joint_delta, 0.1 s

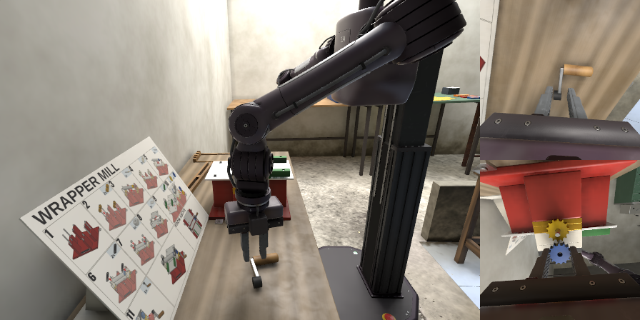R joints 58 45 -110 87 21 47 -120, 440 2 138, 0 100 0, -100 0 0, 34. L joints 98 74 -128 85 -59 5 -153, 422 498 62, 0 0 -100, -96 -27 0, 26. Torso joints 746. Base. Camera 406 954 440, 8 -94 -34, -100 -7 -4

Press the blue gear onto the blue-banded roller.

R500494501499499494500487 B500500500
